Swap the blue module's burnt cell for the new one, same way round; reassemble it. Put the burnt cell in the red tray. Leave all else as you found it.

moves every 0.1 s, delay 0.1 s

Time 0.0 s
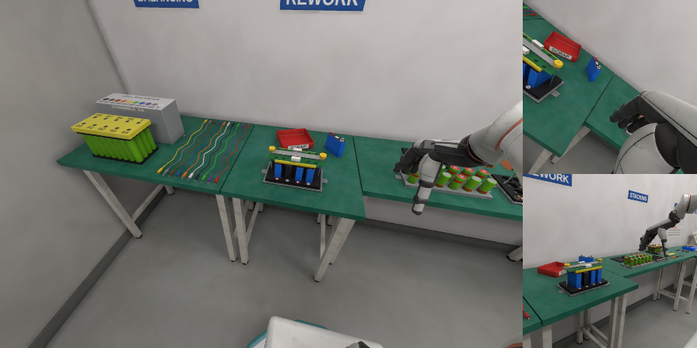C542 R605603356500600499522501598136t521485675i530648677m506649678r482650673l460647646e536532243

hold
B502503500
B509510500
B517520500
B525529500
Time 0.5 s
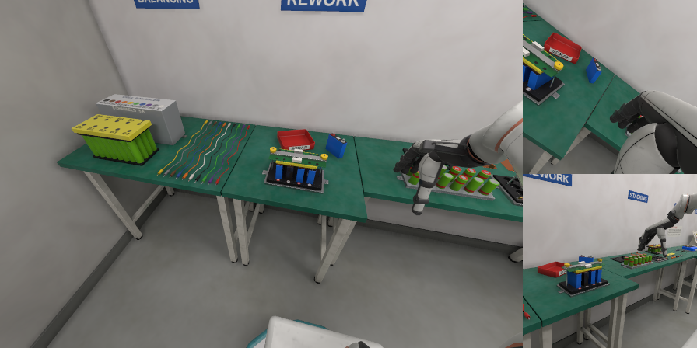C541 R605603356500600500522500598136t521484675i530648677m506649678r482650673l460647646e536532243

B532538500
R499500501 B537544500
B540547500
B540547500
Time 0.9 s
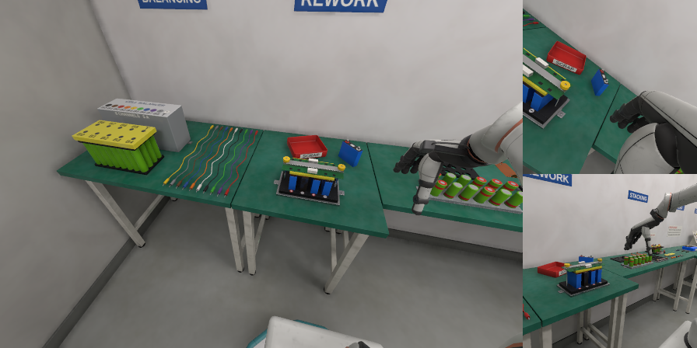C542 R605603355500600500522500598136t521484675i530648677m506649678r482650673l460647646e538532241

B539546500
B537544500
B532538500
B527531500
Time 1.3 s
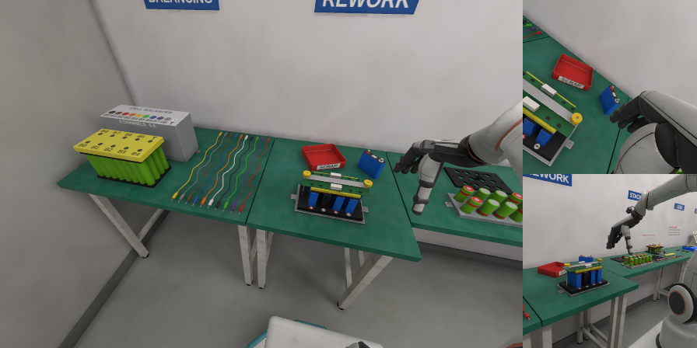C542 R605604355500600499522501598136t521484675i530648677m506649678r482650673l460647646e538532241

B519522500
B510512500
hold
hold
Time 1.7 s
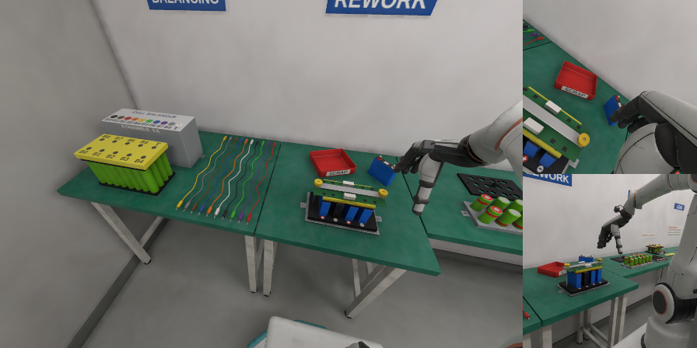C542 R605603355501600499522501598136t521484675i530648677m506649678r482650673l460647646e536532243

hold
hold
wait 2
Ri501500500r500491501l500499501
Ri502500500m502500500r500454496l502475509
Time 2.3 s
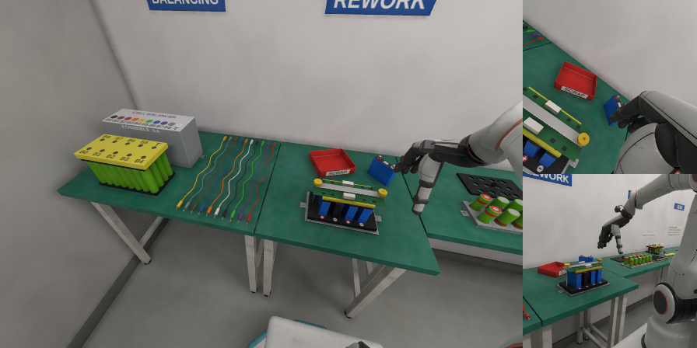C542 R605603355500600499522501598136t521484675i530648677m506649678r482650673l460647646e536532243

Ri503500500m503500500r502415462l507431500
Rr503426433l510413463
Rr502463432l506443435
Rr501492467l502482444
